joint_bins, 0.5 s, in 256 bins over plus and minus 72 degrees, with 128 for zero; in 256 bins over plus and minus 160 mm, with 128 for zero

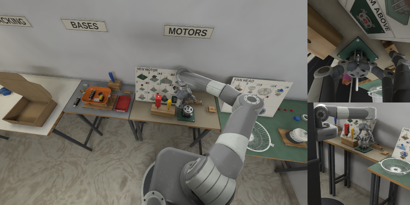R joints 32 90 78 92 132 -119 -42, 578 70 84, -20 -26 -95, 79 -61 0, 1, tips 0 -15 158, 30 95 176, 0 10 160, -30 94 176. Torso joints 853. Base. Camera 9 175 910, 54 14 -83, 26 -97 0

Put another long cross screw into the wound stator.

128 130 127 127 126 129 127 0 128 128 128 128 128 128 128 128 128 128 128 128 128 128 128 128
